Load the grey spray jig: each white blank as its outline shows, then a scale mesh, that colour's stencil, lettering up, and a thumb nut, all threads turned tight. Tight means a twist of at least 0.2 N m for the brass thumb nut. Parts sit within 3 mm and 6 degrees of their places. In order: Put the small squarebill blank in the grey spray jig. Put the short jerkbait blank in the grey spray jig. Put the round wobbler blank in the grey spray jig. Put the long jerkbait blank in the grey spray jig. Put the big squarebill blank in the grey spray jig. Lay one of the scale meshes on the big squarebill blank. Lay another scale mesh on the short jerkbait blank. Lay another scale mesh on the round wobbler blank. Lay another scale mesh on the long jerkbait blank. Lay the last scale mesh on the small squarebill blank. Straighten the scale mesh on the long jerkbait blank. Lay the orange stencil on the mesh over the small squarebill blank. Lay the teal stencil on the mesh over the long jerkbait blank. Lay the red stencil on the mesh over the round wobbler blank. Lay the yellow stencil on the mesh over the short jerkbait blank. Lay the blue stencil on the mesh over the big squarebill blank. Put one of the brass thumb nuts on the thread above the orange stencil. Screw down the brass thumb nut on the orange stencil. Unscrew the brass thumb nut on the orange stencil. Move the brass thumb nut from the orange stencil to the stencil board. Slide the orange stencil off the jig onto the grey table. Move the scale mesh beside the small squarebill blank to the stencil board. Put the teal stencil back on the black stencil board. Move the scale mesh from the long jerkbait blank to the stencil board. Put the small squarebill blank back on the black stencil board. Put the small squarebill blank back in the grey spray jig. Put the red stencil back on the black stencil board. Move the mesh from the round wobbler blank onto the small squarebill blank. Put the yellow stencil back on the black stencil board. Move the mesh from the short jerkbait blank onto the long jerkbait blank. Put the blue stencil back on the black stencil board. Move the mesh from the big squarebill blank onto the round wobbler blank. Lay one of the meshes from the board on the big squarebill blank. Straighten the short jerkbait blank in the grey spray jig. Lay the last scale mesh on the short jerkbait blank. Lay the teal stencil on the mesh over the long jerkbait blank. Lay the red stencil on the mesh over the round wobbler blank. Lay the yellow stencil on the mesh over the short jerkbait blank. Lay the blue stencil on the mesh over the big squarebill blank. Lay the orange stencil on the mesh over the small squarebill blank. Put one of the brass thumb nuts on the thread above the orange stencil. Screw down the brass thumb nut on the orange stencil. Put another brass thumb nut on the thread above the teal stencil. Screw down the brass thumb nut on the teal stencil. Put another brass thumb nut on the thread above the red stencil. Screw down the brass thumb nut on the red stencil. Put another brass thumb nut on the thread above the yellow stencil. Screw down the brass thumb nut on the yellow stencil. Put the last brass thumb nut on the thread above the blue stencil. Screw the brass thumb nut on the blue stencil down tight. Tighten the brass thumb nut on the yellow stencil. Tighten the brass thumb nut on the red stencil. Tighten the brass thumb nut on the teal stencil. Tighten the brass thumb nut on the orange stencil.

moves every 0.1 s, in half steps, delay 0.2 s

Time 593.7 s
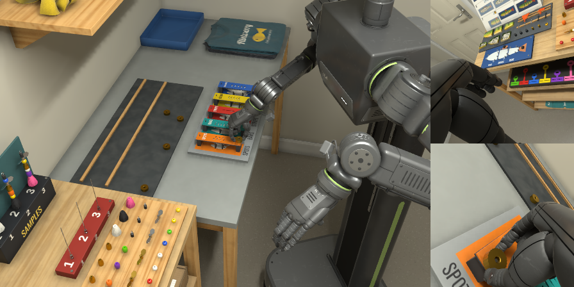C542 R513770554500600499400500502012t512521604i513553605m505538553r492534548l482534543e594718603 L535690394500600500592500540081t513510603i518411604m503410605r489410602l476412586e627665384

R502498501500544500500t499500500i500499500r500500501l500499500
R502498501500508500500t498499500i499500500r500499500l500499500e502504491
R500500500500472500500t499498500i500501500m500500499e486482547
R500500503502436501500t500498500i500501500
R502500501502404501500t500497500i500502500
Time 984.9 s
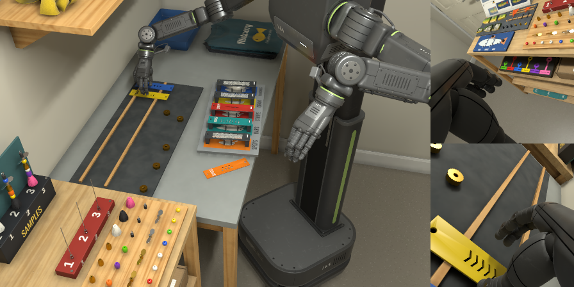C542 R428774636501600498475498403049t513508605i520569606m506570606r491534555l482533550e500707668 L546690456500600500578500563081t513510603i518411604m503410605r489410602l476412586e638665471

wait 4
R504498501
hold
hold
hold
R500506500
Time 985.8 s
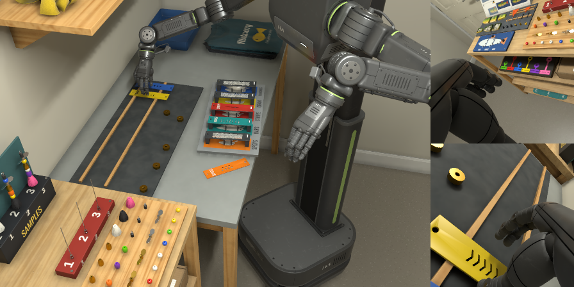C542 R428774636500600498475498403049t513508605i520569606m506570606r491534555l482533550e501707668 L546690456500600500578500563081t513510603i518411604m503410605r489410602l476412586e638665471

R500514500499500502500
R500522500
R501526498
R501526498
R501522498
R502516501
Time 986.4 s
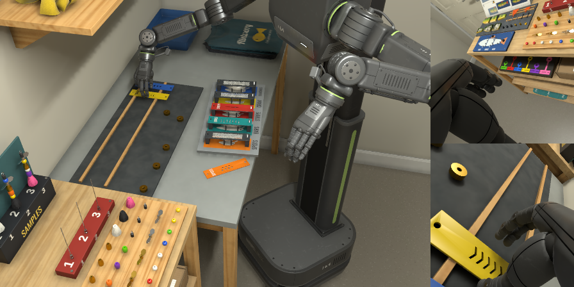C542 R428778636500600498475498403049t513508605i520569606m506570606r491534555l482533550e500709665 L546690456500600500578500563081t513510603i518411604m503410605r489410602l476412586e638665471

R503510502t500502500i500498500m499496500
R502504501t500504500i500496500m499494500
Rt500504500i500495500
R502500501501500498500t500505500i500495500m500494500
Rt500504500i500494500m500494500
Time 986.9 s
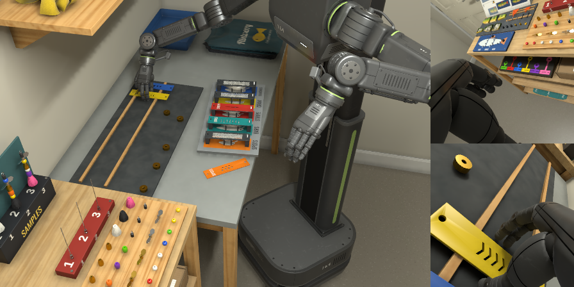C542 R428781636500600498475498403043t513511605i520567606m505566606r491534555l482533550e499710664 L546690456500600500578500563081t513510603i518411604m503410605r489410602l476412586e638665471

Rt500504500i500494500m500494500
Rt500499500i500494500m500499500
Rt500503500i500498500m500498499
Rt500509499i499497499m500496498r500500499l501500499
Rt501514498i499496499m500494498r500500497l501500498
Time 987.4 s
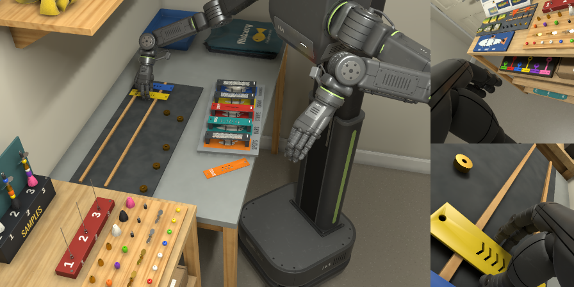C542 R428781636501600498475499403036t513512605i520560606m505561606r491534555l482533550e499710663 L546690456500600500578500563081t513510603i518411604m503410605r489410602l476412586e638665471

Rt501515497i499495498m500494498
R502492501t501515497i499493498m500493498l501500498
R502478501m500492498r500500498l500500498
R508458499r500500498
R522436497r500500498l500500498
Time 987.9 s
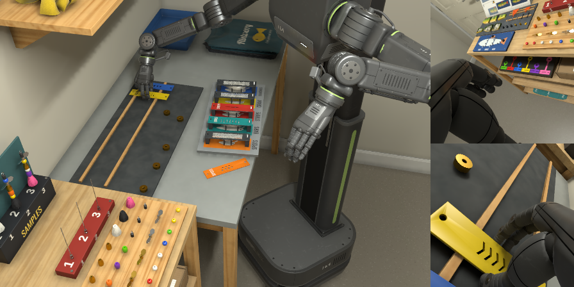C542 R428780636501600498475499403034t513514605i520560605m505560605r491534553l482533548e499709664 L546690456500600500578500563081t513510603i518411604m503410605r489410602l476412586e638665471

R550426492499498502500
R587428487498496499500t501514498r500500498l500501498
R620442479498494499500
R642458475498494499500
R652474472498492499500r500501498l500501498
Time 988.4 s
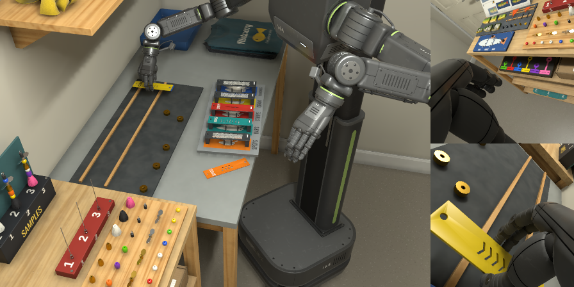C542 R437767634500600499476499403034t513514605i520560605m505560606r492534550l482534545e511703679 L546690456500600500578500563081t513510603i518411604m503410605r489410602l476412586e638665471

R656486470498492499500
R655492472498492499500
R655496472498494499500
R653498474498494499500
R656500473500494497500i500494499r500501499
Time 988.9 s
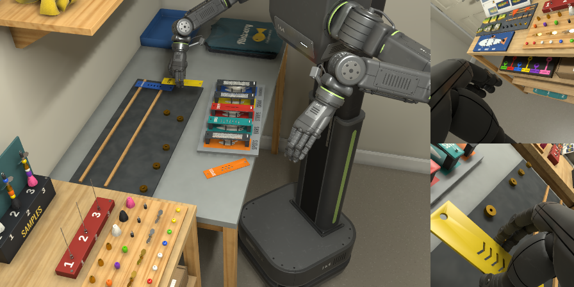C542 R469763629500600498481498402034t513514605i520560605m505560606r492535548l481535543e532696691 L546690456500600500578500563081t513510603i518411604m503410605r489410602l476412586e638665471

R653500474500494497500
R648500475498494499500
R628504478e611492484
R600510482500496500500e598504475
R567518487e567510477
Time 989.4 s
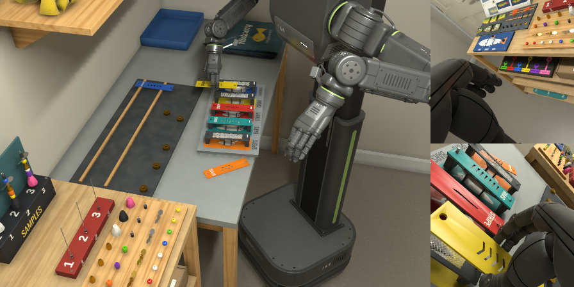C542 R502763623500600498485498401034t513514605i520560605m505560606r492535547l481535543e555691693 L547690456500600500578500563081t513510603i518411604m503410605r489410602l476412586e638665471

R536526494e531510485
R514524498e509510492
R502516501
R499508502
hold
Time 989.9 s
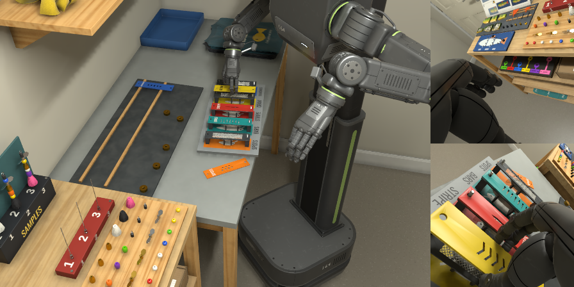C542 R513767621500600498486498401034t513514605i520560605m505560606r492535547l481535543e564693690 L547690456500600500578500563081t513510603i518411604m503410605r489410602l476412586e638665471

hold
hold
hold
hold
R497500500
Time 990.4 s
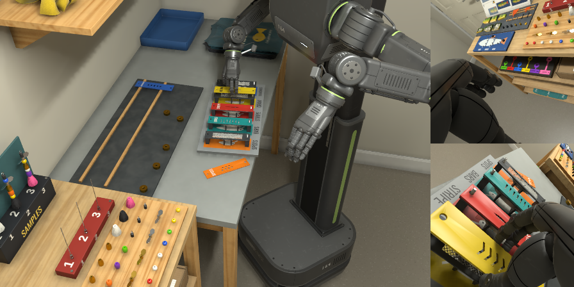C542 R513768621500600498486498401034t513514605i520560605m505560606r492535547l481535543e564694690 L547690456500600500578500563081t513510603i518411604m503410605r489410602l476412586e638665471

hold
hold
R499500502
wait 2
R502502501502498501500
R502506501502498504500
R502508501
R499510502
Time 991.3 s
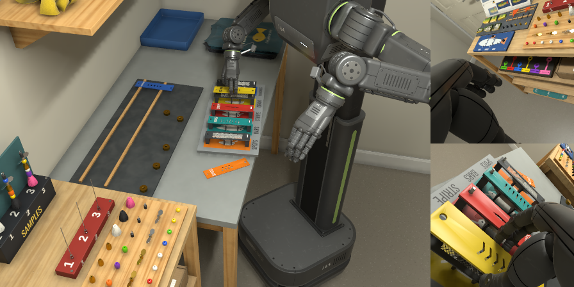C542 R513768621500600499487499401034t513514605i520560605m505560606r492535547l481535543e563694690 L547690456500600500578500563081t513510603i518411604m503410605r489410602l476412586e638665471

R499512502502500501500
R499514502
R500514500
R500514500
R500512500
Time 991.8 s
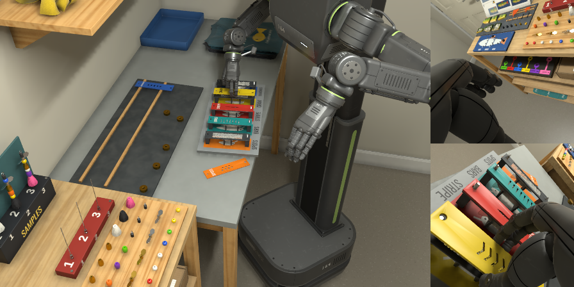C542 R513770621498600500487499401034t513514605i520560605m505560606r492535547l481535543e563695689 L547690456500600500578500563081t513510603i518411604m503410605r489410602l476412586e638665471

R500512503t501511498i499495499m499495498r500501500
R500508503500500497500t500504500i500498500m500498500r500501500
Rt500499500i500501500m500501500r500499500
R500502500t500499500i500501500r500499500
Rt500498500i500502500m500502500
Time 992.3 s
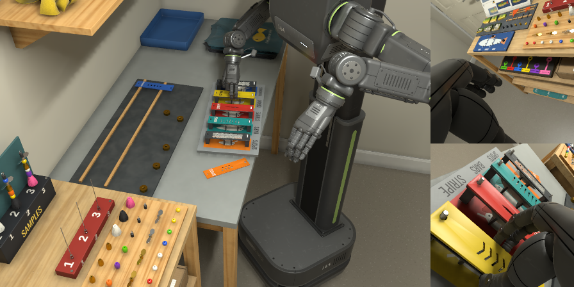C542 R513773621499600500487499401035t513513605i520561605m505560606r492536547l481535543e563696689 L547690456500600500578500563081t513510603i518411604m503410605r489410602l476412586e638665471

Rt500498500i500503500m500503500
Rt500495500i500506500m500507500r500500501l500500501
Ri500507500m500508500r500499503
Rt500498500r500499506l501498504
Rl501497504
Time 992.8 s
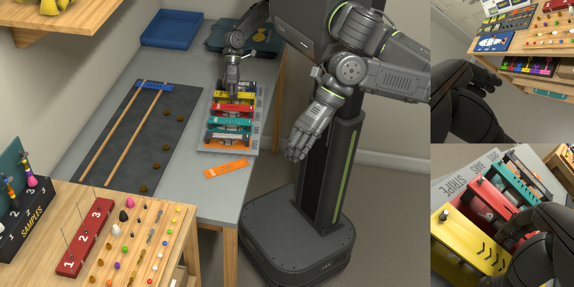C542 R513773621499600500487499401044t513509605i520566605m505566606r492535547l481535543e562696689 L547690456500600500578500563081t513510603i518411604m503410605r489410602l476412586e638665471

R499492502t500501500l501498504
R499476502r500500502l500500503
R488462506r500500502
R468452514l500500502
R434456526500502500500r500500502e460488518
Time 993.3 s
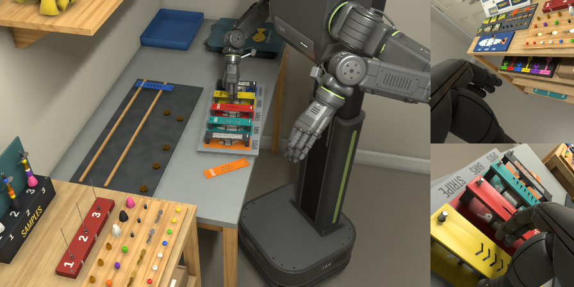C542 R513771621500600500487499401049t513508605i520569605m505570606r492534553l482533548e562695690 L547690456500600500578500563081t513510603i518411604m503410605r489410602l476412586e638665471

R396468540500504500500e433498517
R365480552498506499500e412508512
R347490556498508499500
R342496560499508502500
R342498560499508502500
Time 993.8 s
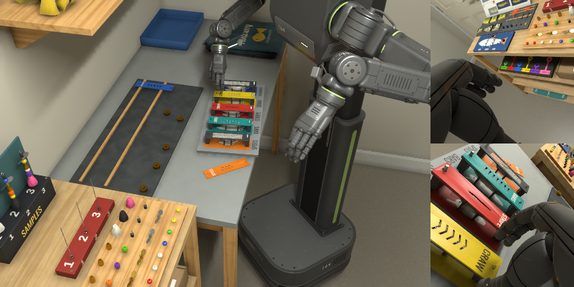C542 R494763628500600499485499401049t513509605i520569605m505570606r492534556l482533550e548694693 L547690456500600500578500563081t513510603i518411604m503410605r489410602l476412586e638665471

R342498560499508502500
R342498560499508502500
R342502560500508503500
R343506561502508501500
R357518556502508501500
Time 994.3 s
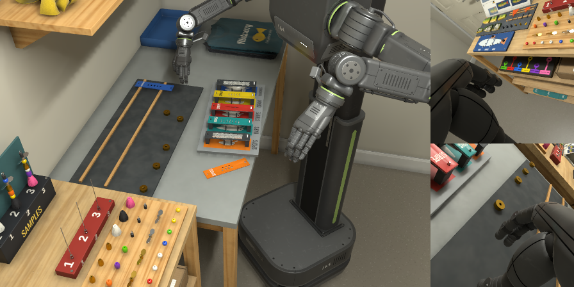C542 R460763641501600498479498402049t513509605i520569605m505570606r492534556l482533550e524698689 L546690456500600500578500563081t513510603i518411604m503410605r489410602l476412586e638665471

R380536548
R416548533
R457550515
R485540504
R500526500
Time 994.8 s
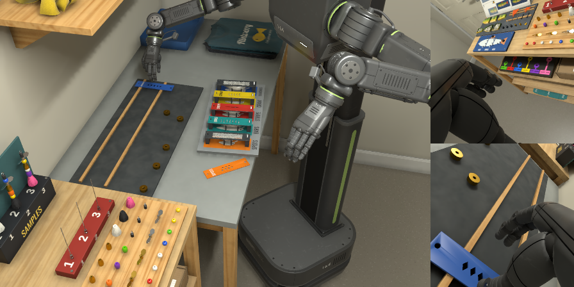C542 R433769651500600497475497403049t513509605i520569605m505570606r492534556l482533550e505703675 L546690456500600500578500563081t513510603i518411604m503410605r489410602l476412586e638665471

hold
hold
hold
hold
hold
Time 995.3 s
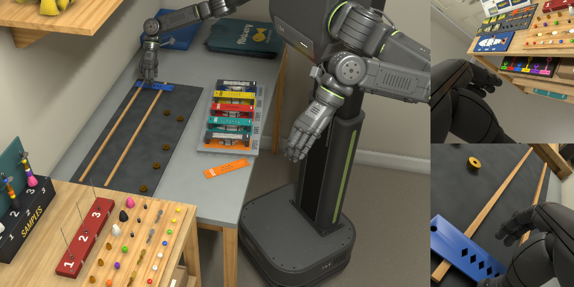C542 R432774651500600498475498403049t513509605i520569605m505570606r492534556l482533550e504705673 L546690456500600500578500563081t513510603i518411604m503410605r489410602l476412586e638665471

hold
hold
R504496501
hold
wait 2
R503508500500502500500
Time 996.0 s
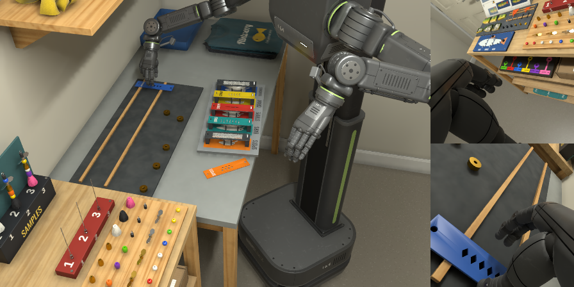C542 R432774651500600498475498403049t513509605i520569605m505570606r492534556l482533550e504705674 L546690456500600500578500563081t513510603i518411604m503410605r489410602l476412586e638665471

R503518500
R503526500
R502528501
R500526500
R502522501
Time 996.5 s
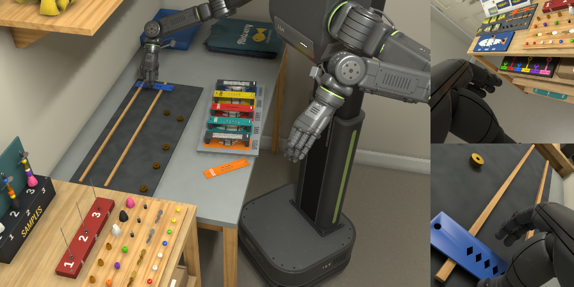C542 R432777651500600498474498403049t513509605i520569605m505570606r492534556l482533550e503706671 L546690456500600500578500563081t513510603i518411604m503410605r489410602l476412586e638665471

R503516500
R503510500t500502500i499497500m500496500
Rt500504500i499495500m500494500
R500500500498500499500t500504500i500495500
Rt500504500i500495500m500494500
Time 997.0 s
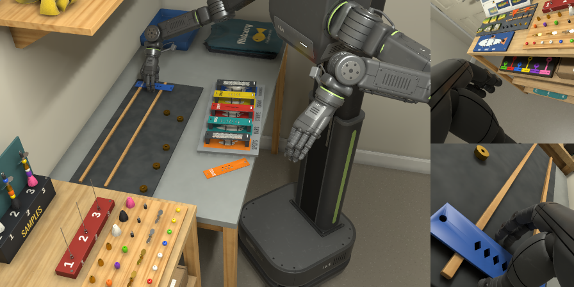C542 R432781651500600498474498403045t513510605i520567605m505567606r492534556l482533550e502708669 L546690456500600500578500563081t513510603i518411604m503410605r489410602l476412586e638665471

Rt500504500i500495500m500494500
Rt500504500i500495500m500494500
Rt500499500i500495500m500498499
Rt500503500i500499500m500498499
Rt500509498i500498499m500496498r500500499l500500499
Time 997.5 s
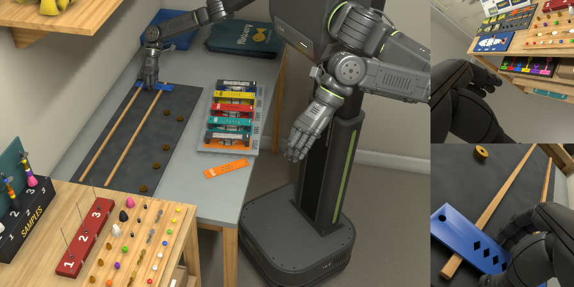C542 R432781651501600498474498403036t513512605i520561606m505561606r492534556l482533550e502708668 L546690456500600500578500563081t513510603i518411604m503410605r489410602l476412586e638665471

Rt501514498i499497499m500495499r500500497l501500498
Rt501514497i499495499m500494498
R502490501t501513498i499494499m500493498l501500498
R502476501r500500498l500500498
R513452502i500493499m499492498r500500498l500500498
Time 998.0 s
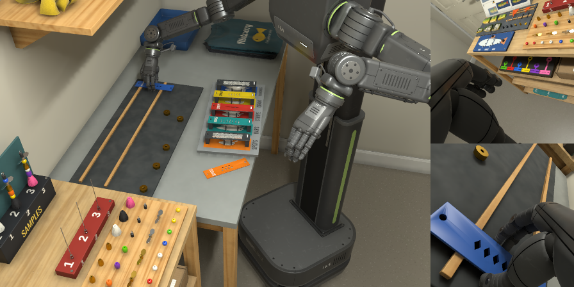C542 R432781651501600498474498403034t513515604i520561605m506561605r492534553l483533548e502707669 L546690456500600500578500563081t513510603i518411604m503410605r489410602l476412586e638665471

R533428499r500500498l500500498
R569420494500498500500
R609428486500496500500i499494499m500493498r500500498l500501498
R643446478498494499500
R661464477498492499500
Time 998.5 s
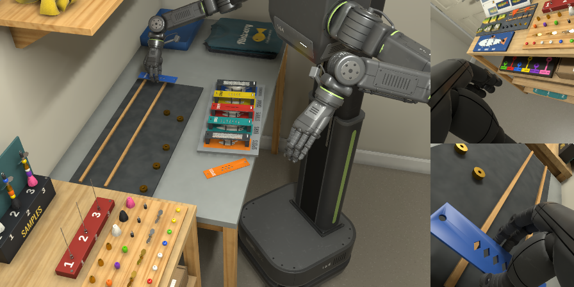C542 R441768650500600498475498403034t513514604i520560605m505560605r492534550l482533545e514701683 L546690456500600500578500563081t513510603i518411604m503410605r489410602l476412586e638665471

R668478477498492499500t500513498r500501498l500501499
R670488478498492499500
R671494479498492499500e654496504
R670496481498492499500e673522471
R670498481500492497500r499501499l500501499e686540436
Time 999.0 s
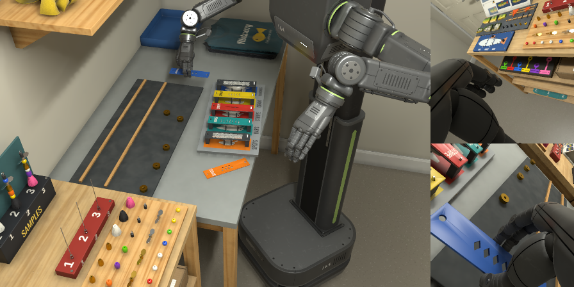C542 R476763645500600498481498402034t513514605i520560605m505560605r492535548l482534544e543694693 L546690456500600500578500563081t513510603i518411604m503410605r489410602l476412586e638665471

R667500482e679522425
R652504482501496498500e656500426
R625510485e624494430
R587518490498496499500e583496444
R546528494
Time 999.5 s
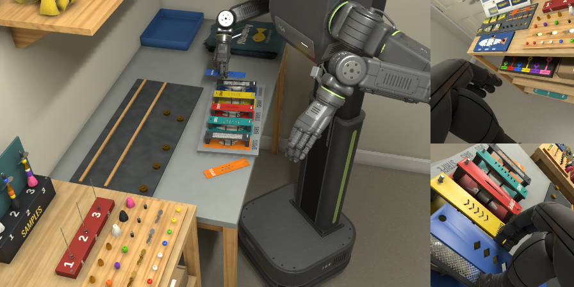C542 R510763642500600498484498401034t513514605i520560605m505560605r491535547l482535543e579698680 L547690456500600500578500563081t513510603i518411604m503410605r489410602l476412586e638665471

R518528499
hold
R502508501501500498500
R500502500
hold
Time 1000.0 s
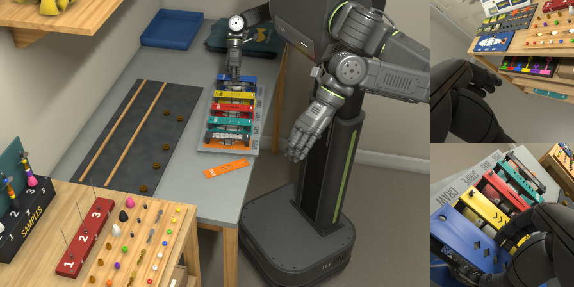C542 R516767641501600497486497401034t513514605i520560605m505560605r491535547l482535543e584698675 L547690456500600500578500563081t513510603i518411604m503410605r489410602l476412586e638665471

hold
hold
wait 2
R496502502
hold
hold
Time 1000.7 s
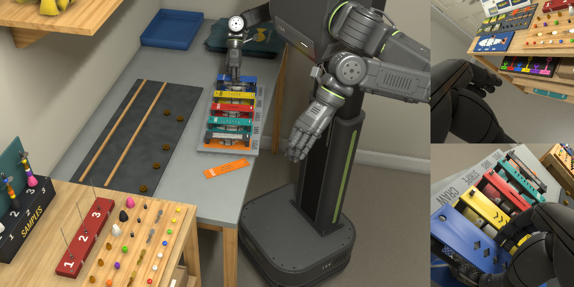C542 R516767641501600498486498401034t513514605i520560605m505560605r491535547l482535543e584699675 L547690456500600500578500563081t513510603i518411604m503410605r489410602l476412586e638665471

hold
R499502502498500499500
R499506504498498499500
R499508504
R500510503
R499512502
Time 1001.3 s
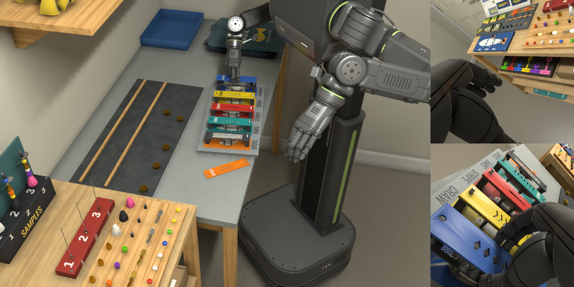C542 R516768641502600497486497401034t513514605i520560605m505560605r491535547l482535543e583699676 L547690456500600500578500563081t513510603i518411604m503410605r489410602l476412586e638665471

R500512500
R500512500
R500512500
R499514502
R499514502t500510499i500495499m500495499r500501500
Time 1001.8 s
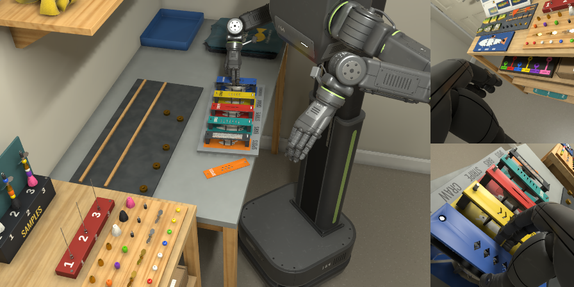C542 R516771641502600497486497401034t513514605i520560605m505560605r491535547l482535543e582700675 L547690456500600500578500563081t513510603i518411604m503410605r489410602l476412586e638665471

R499508502498500499500t500503500i500498500m500498500r500501500
R499504502500500497500t500499500i500501500m500501500r500499500
Rt500499500i500502500m500501500r500499500
Rt500498500i500502500m500502500
Rt500498500i500502500m500502500
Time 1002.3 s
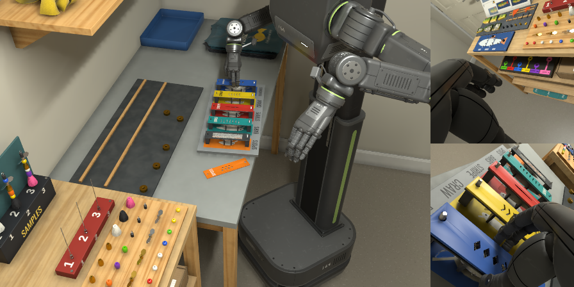C542 R515773641502600497486497401036t513513605i520561606m505561606r491535547l482535543e581701675 L547690456500600500578500563081t513510603i518411604m503410605r489410602l476412586e638665471

R500500500t500495500i500506500m500507500r500500501l500499501
Rt500496500i500507500m500508500r500498502
Rt500498500r500499505l500498504
Rm500502499l500499503
R499498502t500501500r500500503l501499505
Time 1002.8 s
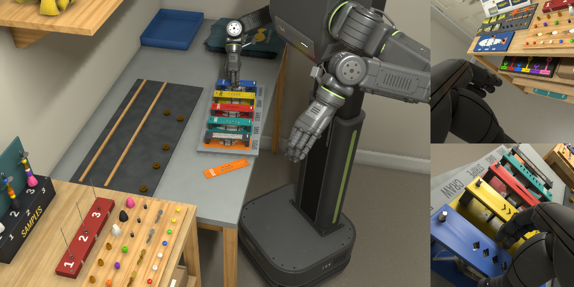C542 R515773641503600497486497401048t513508605i520568606m505569606r492534549l482534544e581701675 L547690456500600500578500563081t513510603i518411604m503410605r489410602l476412586e638665471

R499484502r500500502
R498470499r500500502l501500503
R493456480500498500500
R483452455500494500500r500500502l500500501
R470462416500490500500i500499500
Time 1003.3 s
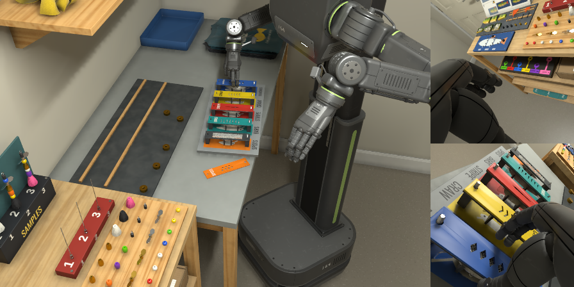C542 R515770641503600497487497401048t512509605i520570606m505570605r492534554l482533549e582699676 L547690456500600500578500563081t513510603i518411604m503410605r489410602l476412586e638665471

R458474382500486500500
R451486360499484502500e403564503
R451492350499482502500e372562508
R455496345499478502500e355564498
R462496343499476502500e347564479
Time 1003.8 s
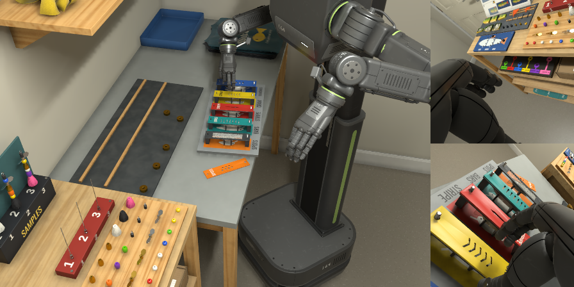C542 R508763619503600498495498400048t512509605i520569606m505570605r492534555l482533550e566709677 L547690456500600500578500563081t513510603i518411604m503410605r489410602l476412586e638665471

R469498343500476503500e345562458
R476498343500476503500e341552443
R482498343499476502500e345544424
R489498343499476502500e358538403
R496502340499476502500e372530386
